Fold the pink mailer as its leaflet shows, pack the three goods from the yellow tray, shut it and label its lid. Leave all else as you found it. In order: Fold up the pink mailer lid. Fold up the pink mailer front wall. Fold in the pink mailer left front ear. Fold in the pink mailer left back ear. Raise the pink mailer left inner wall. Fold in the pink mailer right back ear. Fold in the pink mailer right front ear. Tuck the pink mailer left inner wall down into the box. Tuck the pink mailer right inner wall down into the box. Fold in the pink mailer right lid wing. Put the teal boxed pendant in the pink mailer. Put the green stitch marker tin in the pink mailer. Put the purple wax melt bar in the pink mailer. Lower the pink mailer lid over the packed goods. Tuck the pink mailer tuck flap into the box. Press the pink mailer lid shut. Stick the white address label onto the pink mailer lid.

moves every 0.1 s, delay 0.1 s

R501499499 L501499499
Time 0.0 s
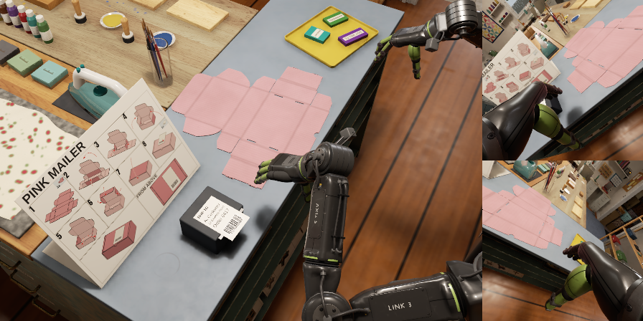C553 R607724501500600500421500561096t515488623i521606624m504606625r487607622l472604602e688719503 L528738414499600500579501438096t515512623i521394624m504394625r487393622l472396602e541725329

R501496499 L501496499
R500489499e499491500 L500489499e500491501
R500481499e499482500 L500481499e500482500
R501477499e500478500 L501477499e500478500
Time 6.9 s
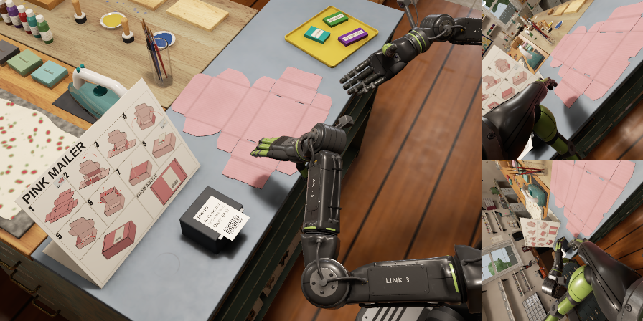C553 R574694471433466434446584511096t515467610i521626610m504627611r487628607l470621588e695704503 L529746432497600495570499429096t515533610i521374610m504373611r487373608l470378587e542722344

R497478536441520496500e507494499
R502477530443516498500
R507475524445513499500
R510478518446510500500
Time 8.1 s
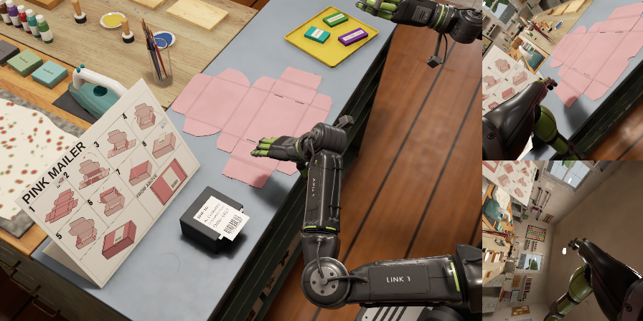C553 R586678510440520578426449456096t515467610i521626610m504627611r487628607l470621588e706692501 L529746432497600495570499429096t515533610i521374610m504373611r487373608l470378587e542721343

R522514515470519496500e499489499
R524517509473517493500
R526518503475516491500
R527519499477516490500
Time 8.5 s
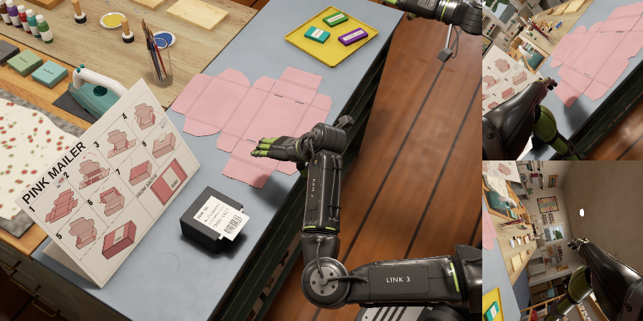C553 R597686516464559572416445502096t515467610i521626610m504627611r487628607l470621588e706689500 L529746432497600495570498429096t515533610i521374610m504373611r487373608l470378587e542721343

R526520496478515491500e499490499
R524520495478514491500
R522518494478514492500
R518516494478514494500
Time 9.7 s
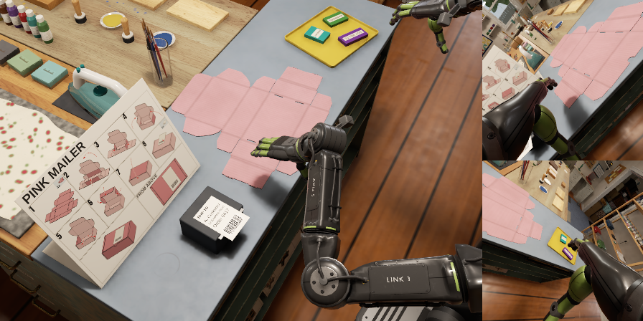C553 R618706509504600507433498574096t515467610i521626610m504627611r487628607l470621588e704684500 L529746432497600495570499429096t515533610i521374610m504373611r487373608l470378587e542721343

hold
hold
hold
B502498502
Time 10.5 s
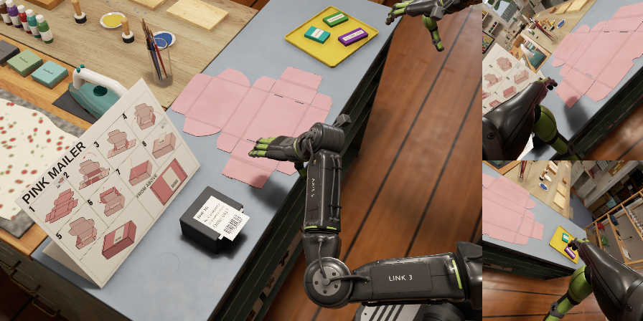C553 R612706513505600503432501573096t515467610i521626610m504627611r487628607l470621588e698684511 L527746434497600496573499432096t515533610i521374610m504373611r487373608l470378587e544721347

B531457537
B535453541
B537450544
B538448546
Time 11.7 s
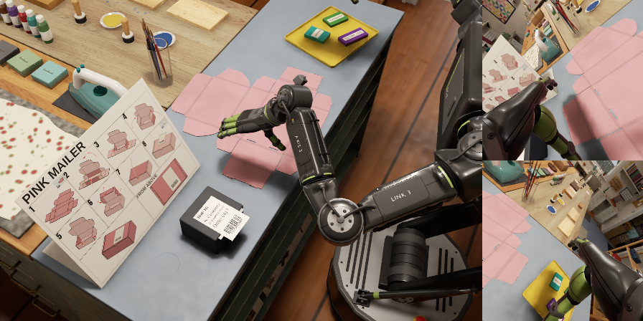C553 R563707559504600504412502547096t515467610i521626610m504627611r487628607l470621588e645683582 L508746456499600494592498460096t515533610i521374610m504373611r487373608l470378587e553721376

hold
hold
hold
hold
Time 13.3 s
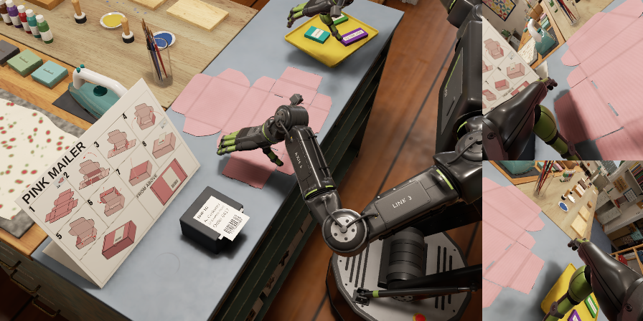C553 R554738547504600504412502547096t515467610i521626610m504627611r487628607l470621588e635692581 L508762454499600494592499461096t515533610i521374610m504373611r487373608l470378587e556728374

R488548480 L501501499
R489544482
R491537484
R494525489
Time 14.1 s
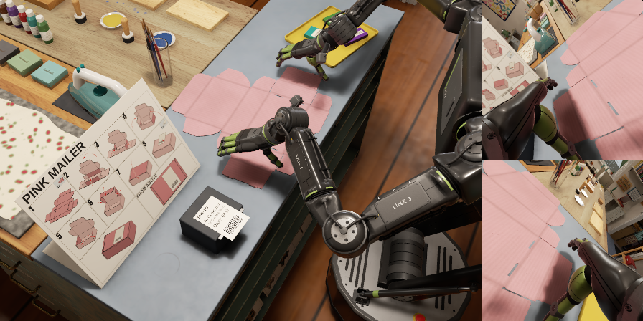C553 R548762538504600504412502547096t515467610i521626610m504627611r487628607l470621588e623701577 L508762453499600494592499460096t515533610i521374610m504373611r487373608l470378587e556728374

hold
R498515500 L499515502
R496530501 L497528504
R498528501e496511497 L498526503
R500515500e497503498 L500514501
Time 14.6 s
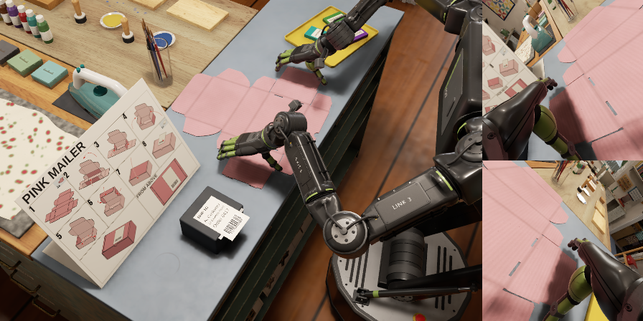C553 R547770538505600504412502547096t515467610i521626610m504627611r487628607l470621588e622705576 L507770455499600494592498460096t515533610i521374610m504373611r487373608l470378587e558732375

R501509499e498502499 L501510499
R502509499e500505500 L502509498
L501506499
R501506500
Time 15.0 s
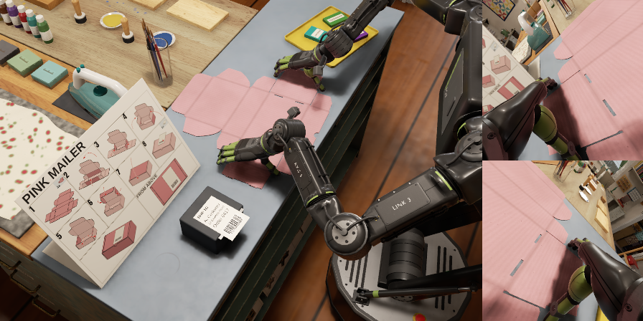C553 R546773538502600505412500547096t515467610i521627610m504629610r487628607l470621588e621706576 L507773455498600495592500460096t515533610i521374610m504372610r487373608l470378587e558733375

Ri500499500m500497502
R501505500 Lm500502502
Rm501497503 L501504499
R504504499498499497500m501497503 L504504498499499497500
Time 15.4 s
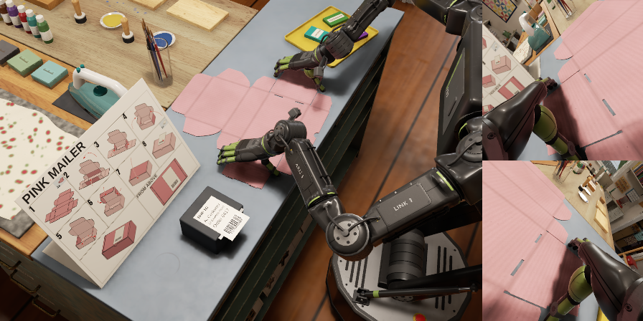C553 R546774538502600505412499547096t514466609i521626610m503628610r487628607l470621588e621706576 L507774455497600495592501460096t515533609i521374610m504372610r487373608l470378587e559733375

R506504499t501501501 L507504496
R509504498499499498500m501495504 L512504495499499497500m501504503
R512504496499498498500i500499501m501494504 L516504494499498498500m501507504
R515504495m501492504 L519503493499498498500t500499500i500501501m501508504
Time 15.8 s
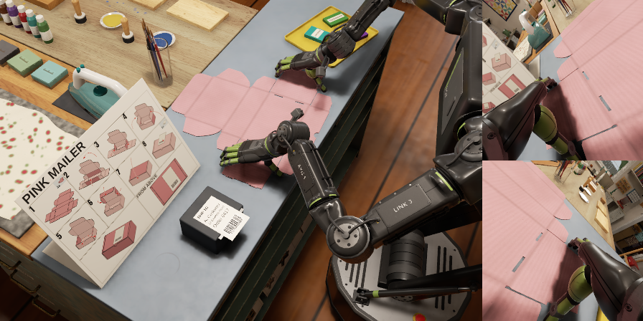C553 R548774538502600505411499546096t515466609i521627609m504631610r487628607l470621588e622706576 L509774454498600496592500462096t515534609i521373609m504368609r487373608l470378587e559734374

R515504495499498497500m501491504 L520503492m500509505e503499492
R515504496499498497500t500502501m501490505 L519503493499498497500i500502502m500510505
R514504496499498498500m501489505 L518504493m500510505
R514504496499498498500 L518504493499498498500m500511505
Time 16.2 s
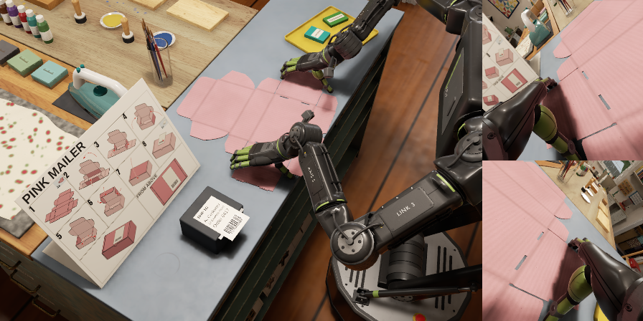C553 R553774536502600505410499543096t515467610i521627610m505630610r487628607l470621588e625706577 L516774451498600496593501464096t515533609i521373610m504369610r487373608l470378587e561734370

R515504496499498497500m500489505 L519504493m500511505
R515504496m500489505 L519504493499498497500i500502501m500511504
R514504496499499497500i501499501 L518504493m500511505
R512504496499498497500m500488505 L515504494498498497500i500502501
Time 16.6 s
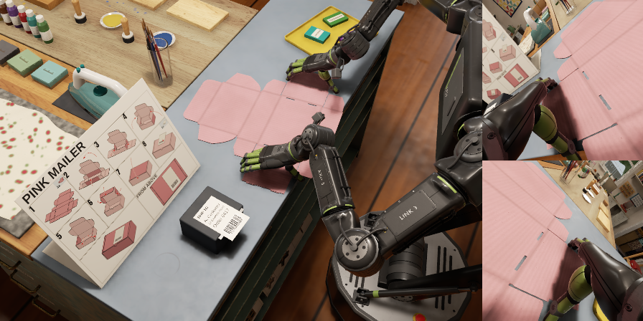C553 R557774535501600505409499541096t515468610i521626610m504629610r487628607l470621588e628707579 L523774449497600496594502467096t515533609i521374610m504372610r487373608l470378587e563735367

R510504497t500496497i501503498m500492502r500503497l499504495 L512503495t500504497i500498497m500506502r500496497l499497497
R507500498t500495496i500503497 L508500497i500497497
R505493499t500495495i500503497m500494501l499503496 L504493498i500496496m500505501
R502476500t500498498m500496501e502487502 L502476499i500498498m500504501
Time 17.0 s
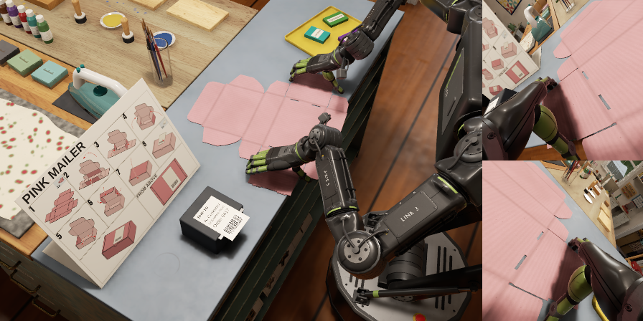C553 R560773534503600504408501540096t515463606i522629608m504623611r487631605l469624584e630706579 L527773447498600495595500468096t515536607i521371608m504376611r487369605l469376585e564735366

R501463500m500503499e502481502 L501462500m500497498
R501472499500500500500t500501501i499500500m500507498 L501472500500500499500m500494497
Rm500507497 Lm500493497
L501498499
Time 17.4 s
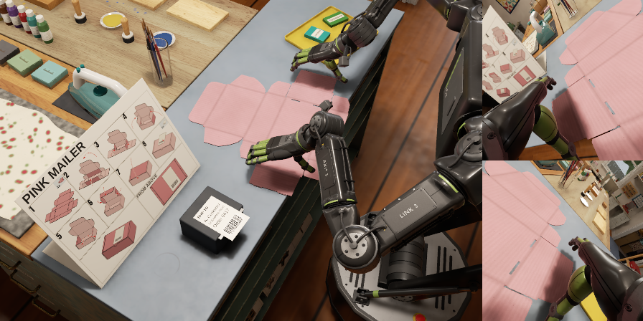C553 R560762534503600504408501540096t515463606i521630607m504627610r487631604l470624585e631701580 L527763448500600495595499468096t515537606i521371607m504373609r487369605l469376585e561731367

hold
hold
Rt500502502i499497503m500493503r500498501
Rt502508508i497490509m499466507r500481508l500494506
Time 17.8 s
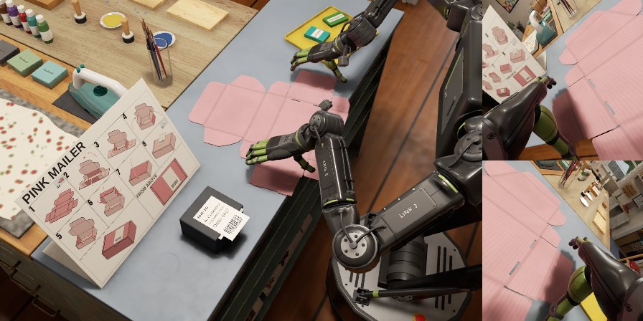C553 R560763534504600504408502540096t515464606i521630607m504630608r487631604l470624585e631701580 L527762447500600494595498468096t515537606i521371607m504370608r487369605l469376585e561731367

Rt500516513i496486512m500429492r500434503l503460520
Rt499519513i495480513m502426467r502418477l507426504
Rt499516509i497484508m503450460r503435453l509425469
Rt500510505i499489505m502482472r503472459l506457456
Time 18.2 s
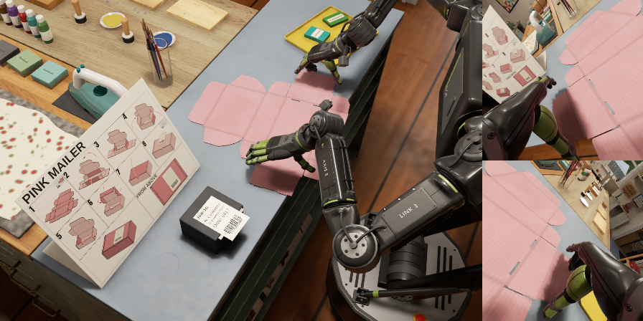C553 R560763534504600504408502540081t515483621i515609622m506548584r489546587l476550592e631701580 L527762447500600494595498468096t515537606i521371607m504370608r487369605l469376585e561731367

Rt500505502l502489469
Rl500500490
Rr500500498l501500496 Li500499500
Rr500500499 Lt518488507i501497499m500498500
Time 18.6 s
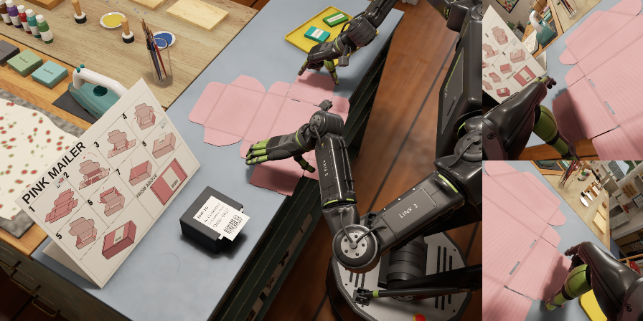C553 R560763534504600504408502540072t515488623i516605624m506544574r490540567l479539561e631701580 L527763447500600494595498468096t515537606i521370606m504370608r487369605l469376585e561731367

Lt547462510i502494497m500494501r499497499l499499499
Lt565428498i504493495m500484498r498495499l497500499
Lt550403475i504491494m501480493r496490495l493499499
Lt506399460i503494495m501488496r496491496l492501500
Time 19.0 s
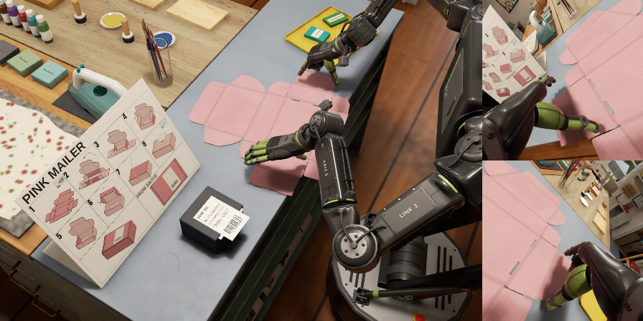C553 R560763534504600504408502540072t515488623i516605624m506544574r490540566l479539560e631701580 L527763447500600494595498468096t582471607i525362601m504353606r485363603l466376584e561731367

Lt478428467i502496497l494501501
Lt470461483i501497497m500499500r499498499
Lt482487496m500498499r500498498l499501501
R499498500t500505501i500495501 L503499502t491495500i500499499m500498498
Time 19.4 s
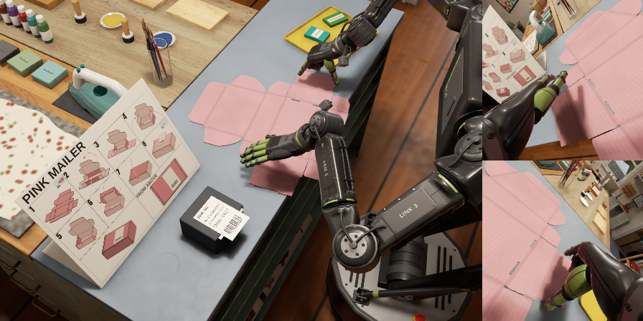C553 R560763534504600504408502540072t515488623i516605624m506544574r490540566l479539560e631701580 L527763447500600494595498468032t562399574i527357597m505348603r483357599l460376585e561731367

R488498501500500499500t500512501i500489501 L515501514501502502500t495498500
R477499501499501499500i500487501 L529503527503504503500
R472500502499501499500t500511498i499487494 L536503533503505504500t498499500e496513524
R472500502499501499500t500510493i500487487 L536503534503505504500t501500500e496512528
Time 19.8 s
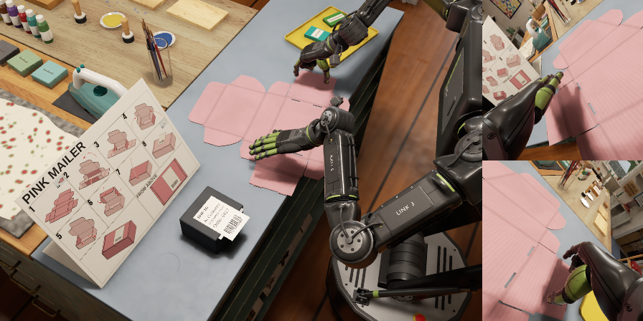C553 R552763534505600503409504540052t515501624i515590624m506544574r490540566l479539560e625701578 L537764457496600498593503463029t555396574i527356597m505347602r483355598l460377585e560735374

R471499502498501499500t500513485i501487483 L536503533503505504500
R471498502t500511485i500495492 L536503533503505504500t501500500
R472499502499500499500t500505491i500497494 L536503533503505504500
R472499502499501499500t500502498i499500500e481499489 L536503533503506504500
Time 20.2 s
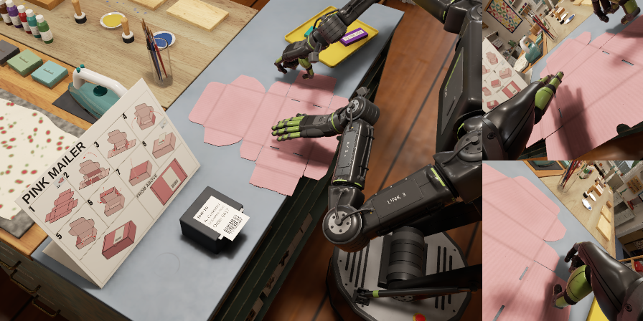C553 R540762535507600501409506541032t516514610i516579610m506544574r490540566l479539560e619701575 L550765471490599503590510458030t557396574i527356597m505347602r483355598l460377585e560740384

R472499501499501499500t500505500i501495498m500500498r500500499l500500499e479497487 L536503533503506504500t497499500
R471499501499501499500t500502500i500499500m500499500r500501500l500500499 L535503532503505504500t496499500
R472500502499501499500t500506498i501494498m500500498r500501498l500500498 L533503530503504503500t497499500e506509535
R472499501499501499500t500499498i500501499m500500501r500500501l500500501 L528502526503504503500t501500500e505505531
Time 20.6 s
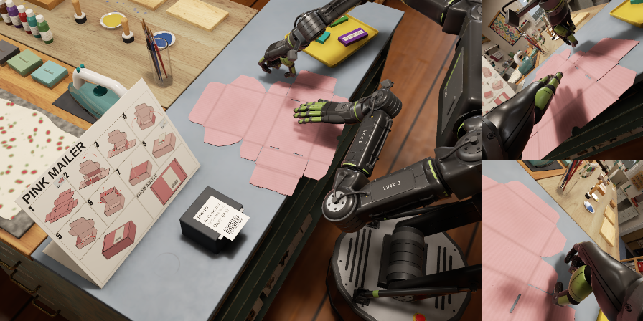C553 R526763537510600498410510542026t516518609i516575608m506543573r490541565l479539559e608701568 L567767487484598509585518451029t553395574i527356597m505347602r483355598l460377585e563747404

R472498501499501499500l500500501 L519501517502503502500
R471498501 L510500508501502501500
R471499501499500499500 L505500503t501500500
R472499501499501499500i500501500
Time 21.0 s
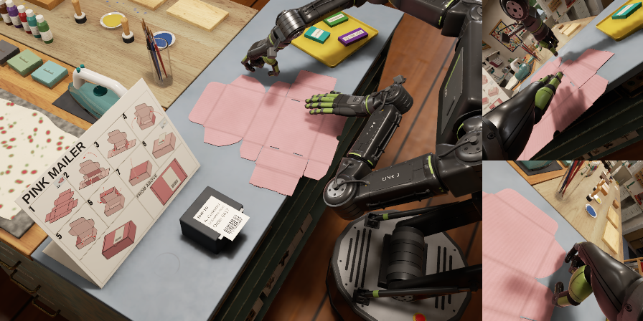C553 R515762538511599496410512543028t516517607i516576607m506544574r490540566l479539560e602702563 L573767492482598511583521449029t556396574i527356597m505347602r483355598l460377585e564748410

R472499502499501500500
R472499502499501500500 Lt497499500
R474498501499501499500 Lt496499500
R477498500 Lt497499500
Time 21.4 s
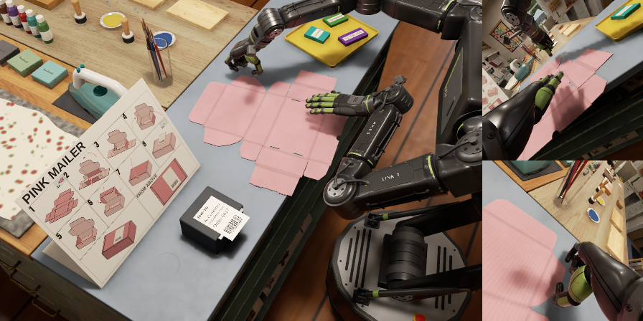C553 R502763539513599494411515544029t516517607i516577607m506544574r490540566l479539560e593704553 L573767493482598511583521449029t556396574i527356597m505347602r483355598l460377585e565748411

R485499500 Lt502501500
R493499500 Lt502501500
R498498500500501500500
hold
